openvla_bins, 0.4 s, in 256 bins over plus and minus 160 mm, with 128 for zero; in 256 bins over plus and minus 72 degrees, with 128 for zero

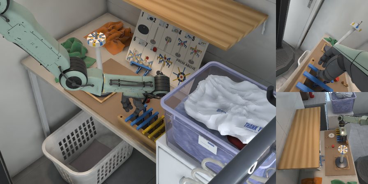R -25 78 1896, -4 69 73, -73 -52 45, 19, tips 19 37 148, 30 75 150, 8 75 150, -13 49 80. Camera 1437, -3 -73 -68

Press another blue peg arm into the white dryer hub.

127 138 138 129 124 124 22 129 132 129 128 123 128 128 124 128 128 128 128
